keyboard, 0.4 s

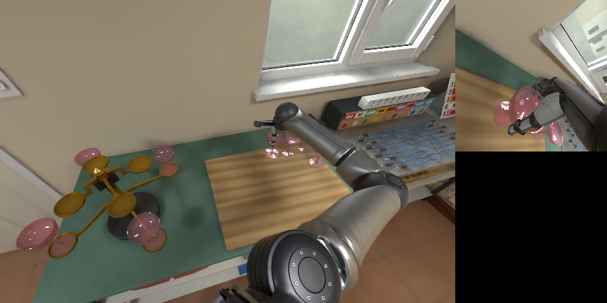R 187 489 555, 0 100 0, 23 0 97, 76, tips 13 -5 104, 18 85 105, 3 81 105, -11 79 102. Base. Head -50 46. Camera 696, 0 72 69, 100 0 0

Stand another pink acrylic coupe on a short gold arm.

> a100 r37 s11 q11 x16
